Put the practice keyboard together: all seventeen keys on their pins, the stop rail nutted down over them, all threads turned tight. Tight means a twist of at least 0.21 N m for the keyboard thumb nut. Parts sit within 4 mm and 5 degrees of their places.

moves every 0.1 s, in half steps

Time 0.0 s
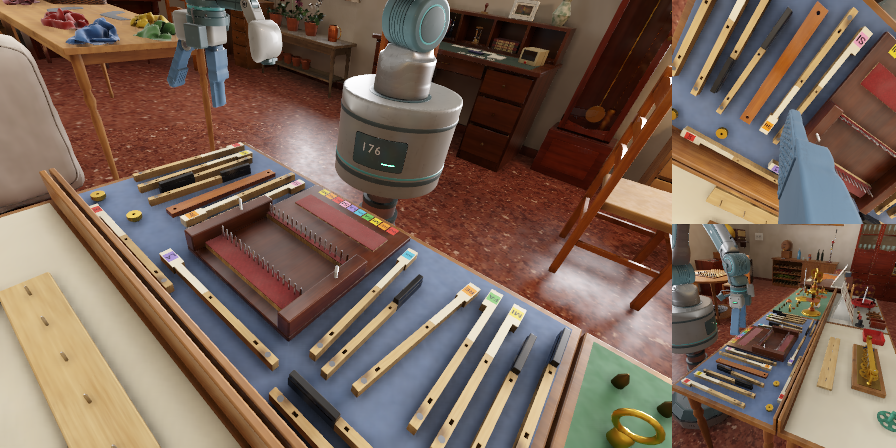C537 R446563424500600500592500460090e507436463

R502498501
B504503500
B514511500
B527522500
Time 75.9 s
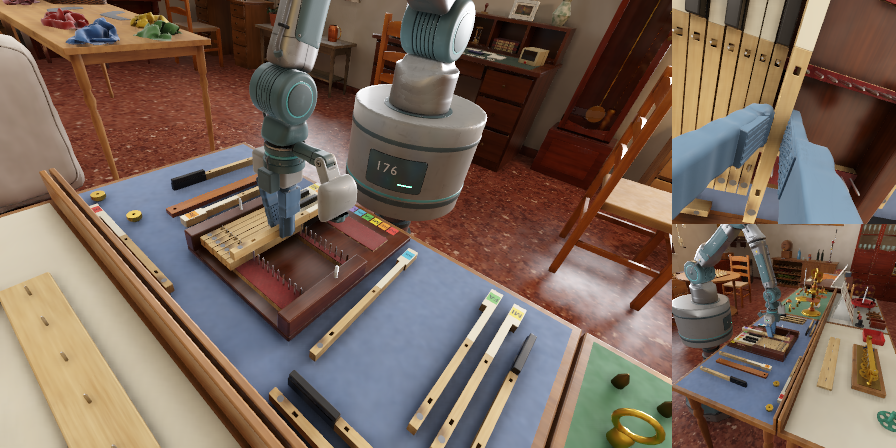C537 R486605376502600498574497433011e511454408

R500510500
R502512501
R502514501
R502514501
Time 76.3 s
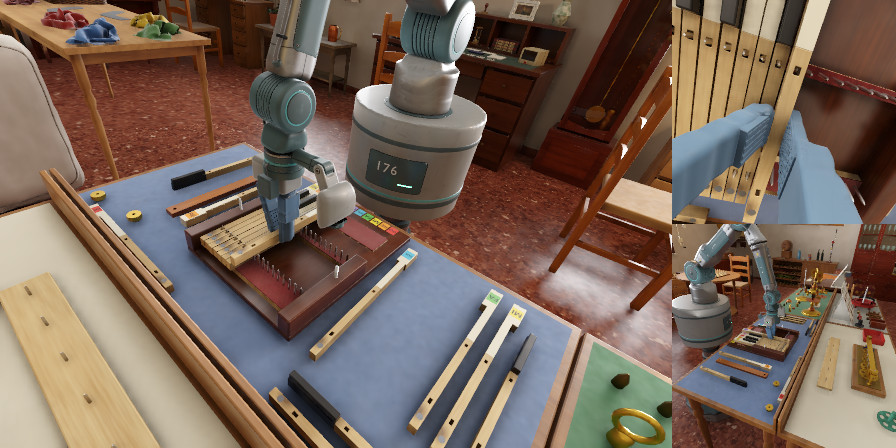C537 R486608376502600498574497433011e510456407

R502512501
R502512501
hold
hold
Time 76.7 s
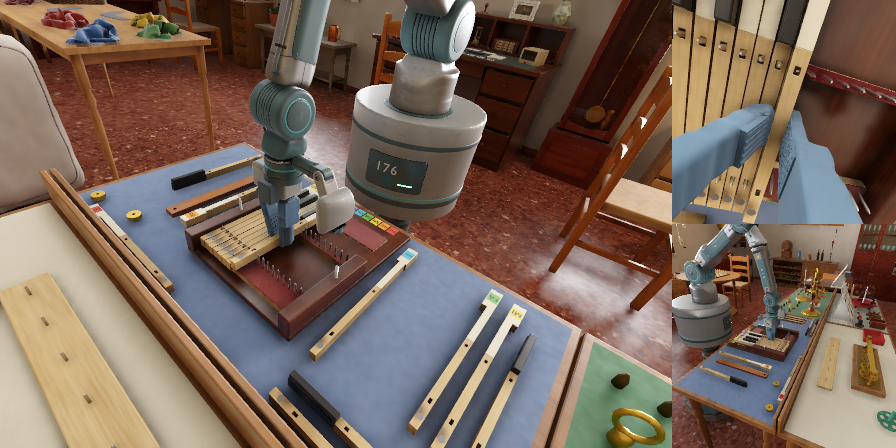C537 R486611376502600498574497433011e509458405

R502498501
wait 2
R502498501500500500510
R502498501500500500505
hold
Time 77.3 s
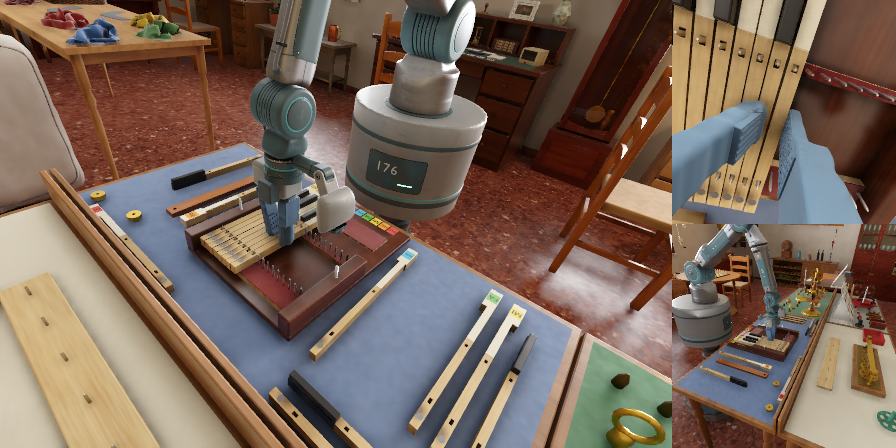C537 R486610376502600498574497433017e509458406

hold
hold
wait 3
R503490499
R505478498
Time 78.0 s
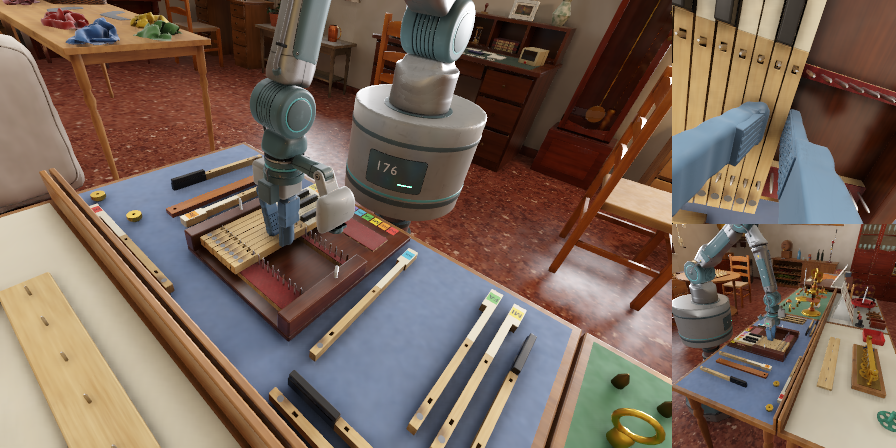C537 R486610376502600499574497433016e509458406

R505462498
R506454501
R519464496
R539482491
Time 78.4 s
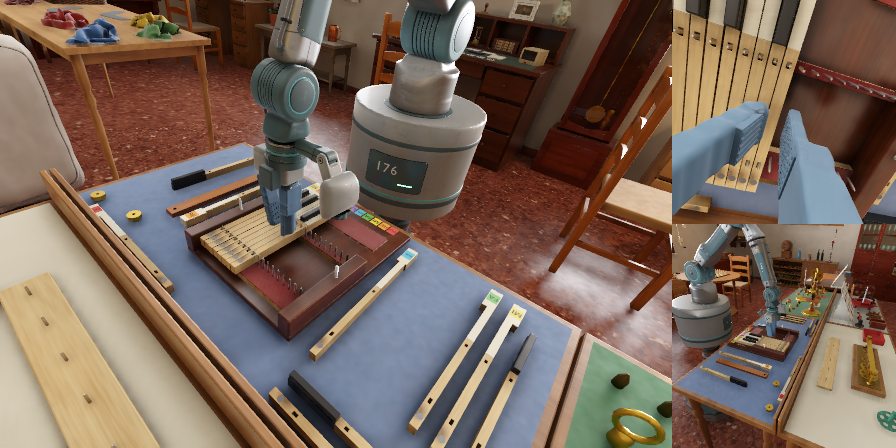C537 R487603375502600498574497433016e513452409

R568494480502498501500
R588496473
R606498468
R610498468499498502500
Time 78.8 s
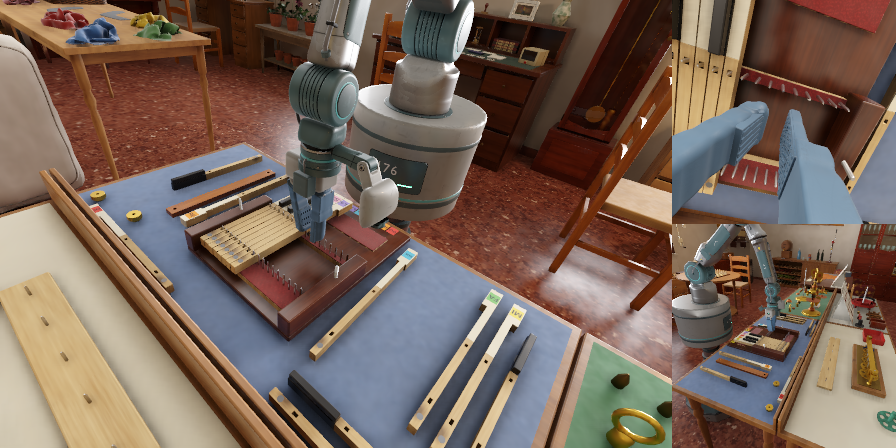C537 R503602370501600499575498434016e522450404

R613498467500496500500
R611498466500496500500
R609504467500498500500
R603512469500498500500
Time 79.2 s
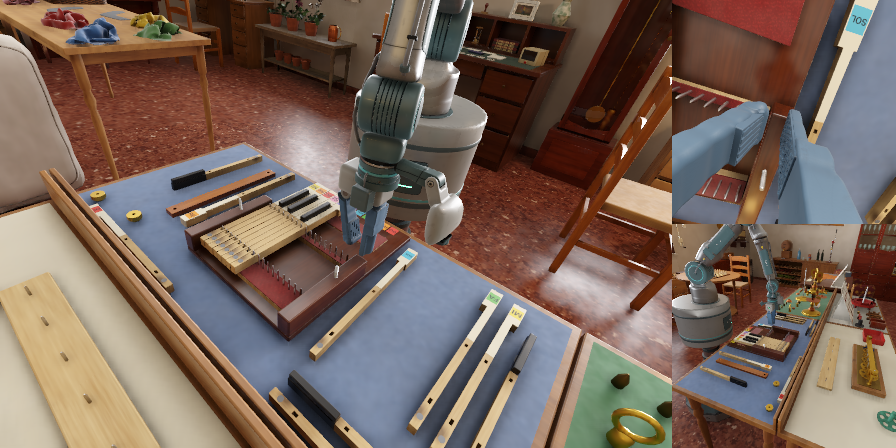C537 R525603364500600500576500435016e537449398

R580528477500498500500
R556542483
R527540492
R512526499
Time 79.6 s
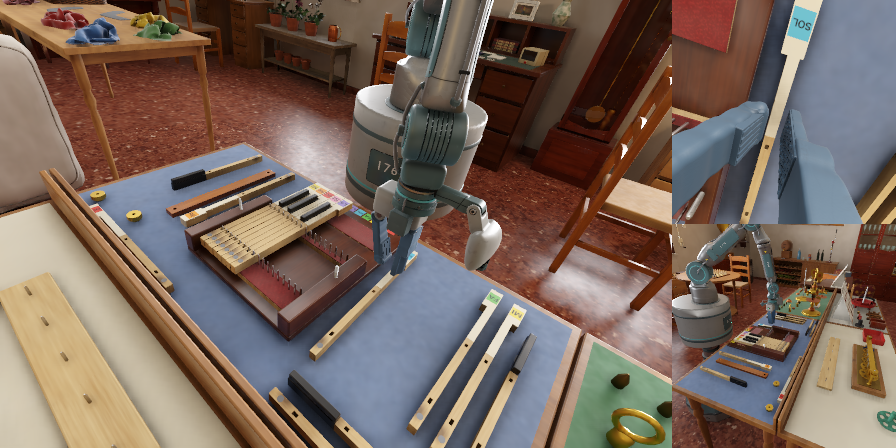C537 R538610360499600500577501436016e544455390

hold
R499500502
hold
hold
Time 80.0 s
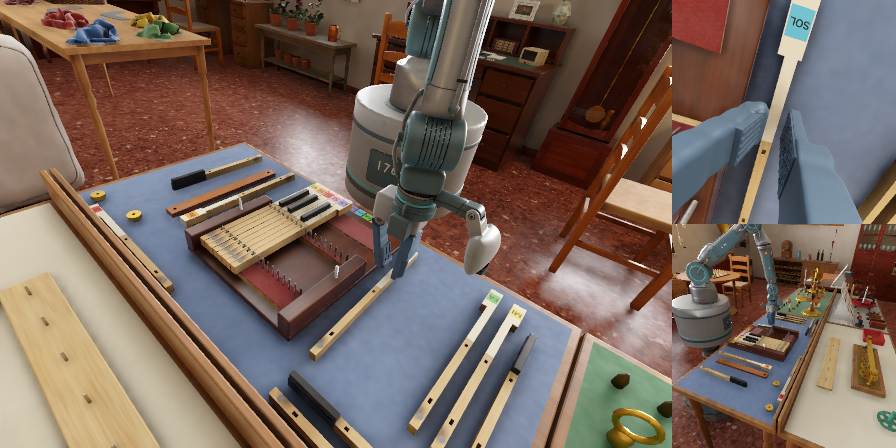C537 R538611360500600500577500436016e544456389

hold
hold
R498498504
hold
hold
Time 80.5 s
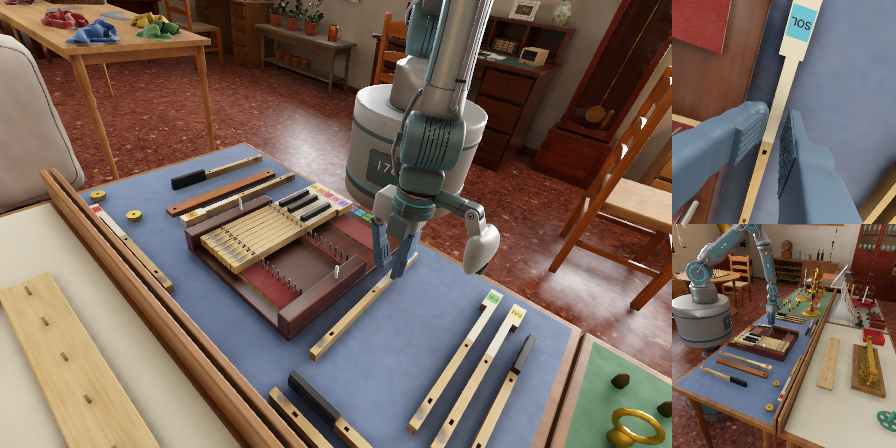C537 R538611360500600500577500436016e544456389

R499498502
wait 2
R500506500500498500500
R500516500
R499524502
R498526504
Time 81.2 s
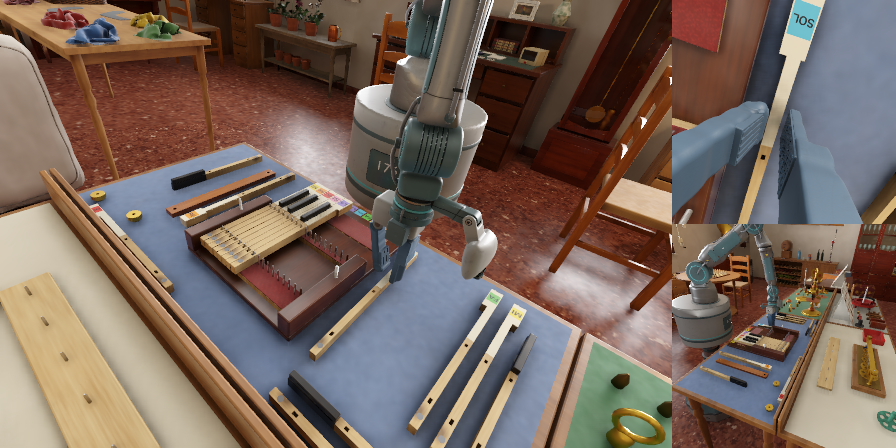C537 R538614360500600500577500437016e543458387

R496526505
R496524505
R497516503
R500510504
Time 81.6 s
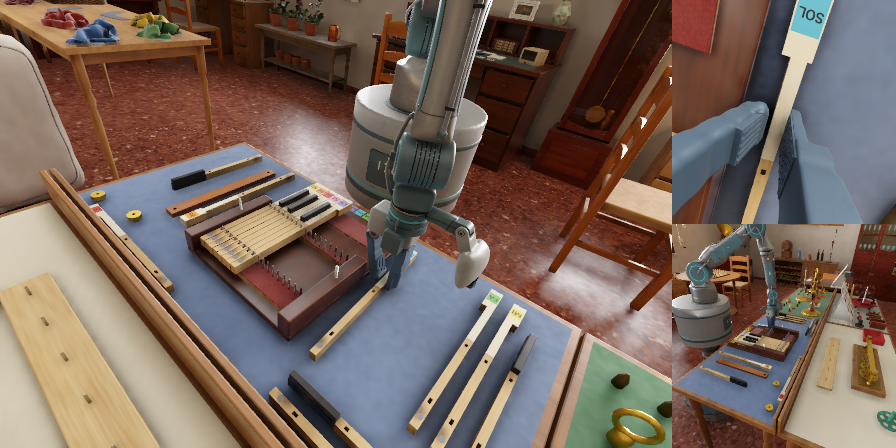C537 R537619360500600500577500437016e542463384

hold
hold
hold
R499500502500500500484
hold
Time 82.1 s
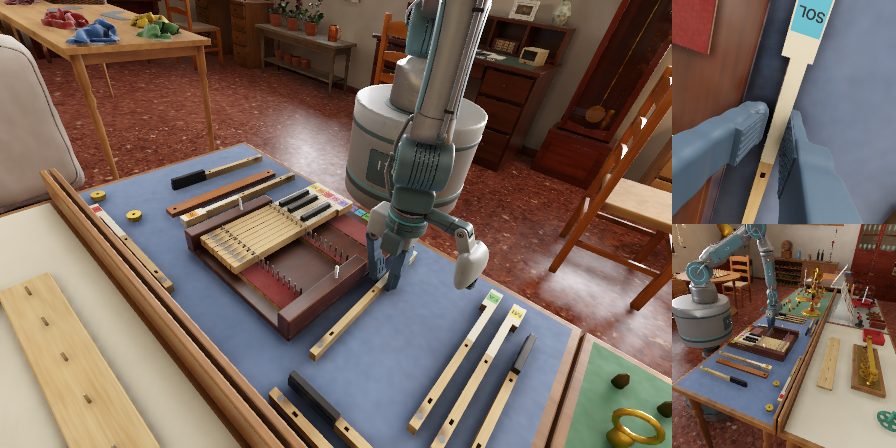C537 R537620360500600500577500437016e542463384

hold
hold
hold
hold
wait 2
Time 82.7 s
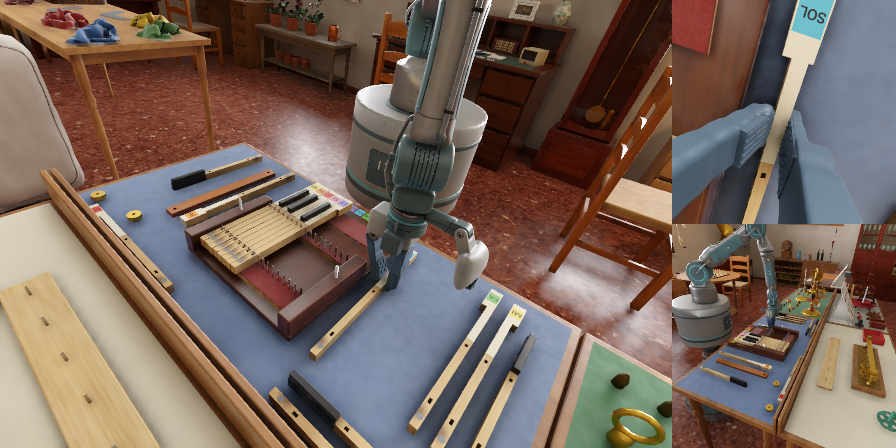C537 R537620360500600500577500437011e542463384

R500490500
R499478502
R501452503
R500428504
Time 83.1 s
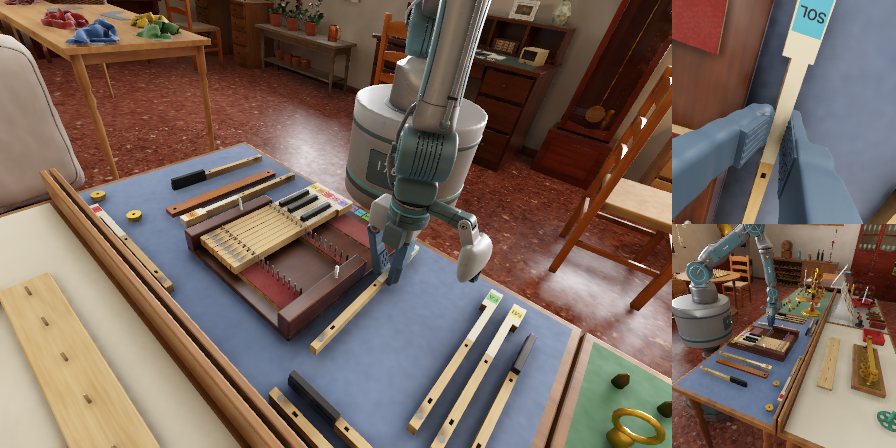C537 R537614361500600500577500437011e543460387

R496408505
R488408512
R472428529500502500500
R455452548
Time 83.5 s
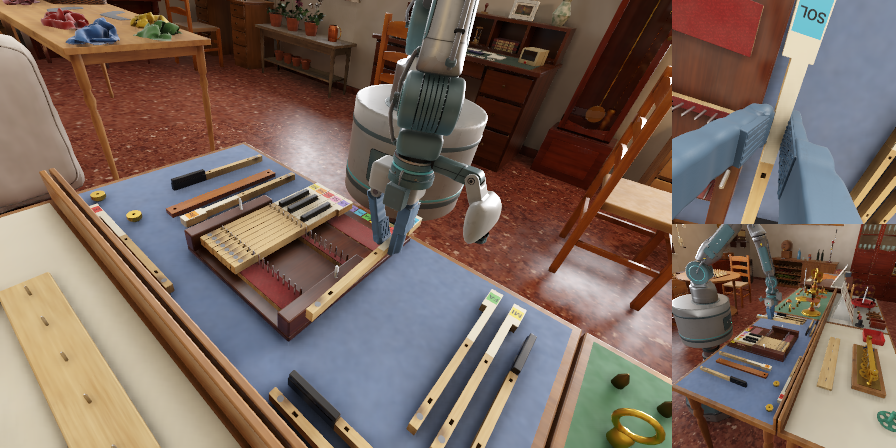C537 R535599363500600499577500436011e544447399

R433476567499504497500
R422490577
R417502584498504499500
R421508581500504500500
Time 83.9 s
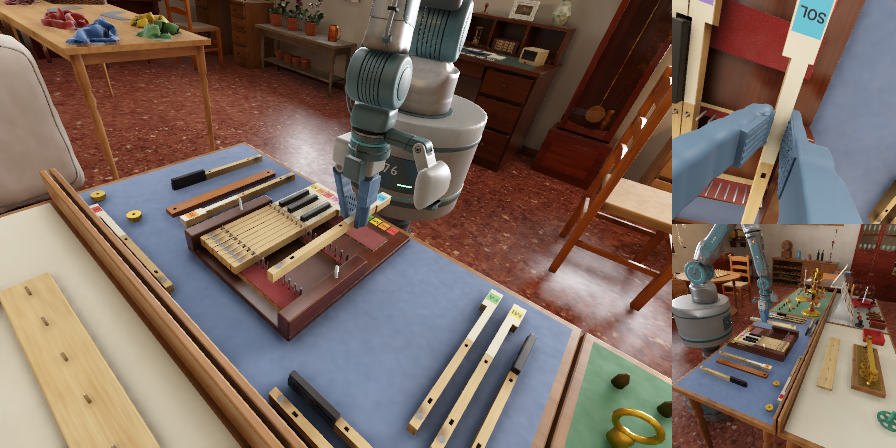C537 R518597379502600498575497434011e533443408

R428524573
R440538561500502500500
R461538539
R480526522
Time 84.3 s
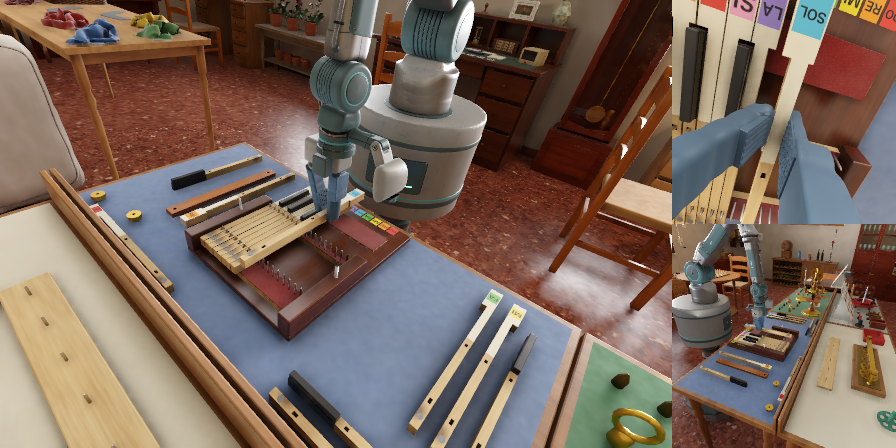C537 R507603389503600498574496433011e520446410

R496512509
R500504504
hold
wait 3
R504498500
